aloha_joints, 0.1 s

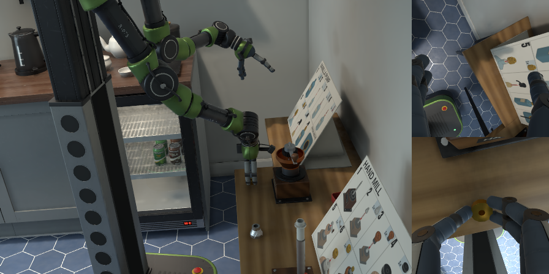R joints -32 17 40 42 -49 90, 428 43 30, 1 -10 -99, 9 -99 10, 19, tips 0 -18 144, 12 17 146, -12 18 146. L joints 64 -1 91 59 -73 79, 393 571 228, 38 18 -91, 88 -37 30, 126, tips 0 75 145, 12 -74 147, -12 -74 147. Torso joints 843. Base. Camera 670 -1432 974, -23 86 -45, 97 20 -10
[1.115, -0.023, 1.587, 1.022, -1.270, 1.383, 1.00, 0.000, 0.075, 0.145, 0.012, -0.074, 0.147, -0.012, -0.074, 0.147, -0.552, 0.295, 0.700, 0.731, -0.850, 1.577, 0.15, 0.000, -0.018, 0.144, 0.012, 0.017, 0.146, -0.012, 0.018, 0.146, 0.843, 0.000, 0.000, 0.000]

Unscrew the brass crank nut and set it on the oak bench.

[1.115, -0.022, 1.586, 1.022, -1.270, 1.383, 1.00, 0.000, 0.075, 0.145, 0.012, -0.074, 0.147, -0.012, -0.074, 0.147, -0.550, 0.296, 0.700, 0.733, -0.850, 1.573, 0.03, 0.000, 0.003, 0.136, 0.012, -0.001, 0.139, -0.012, -0.003, 0.137, 0.844, 0.000, 0.000, 0.000]
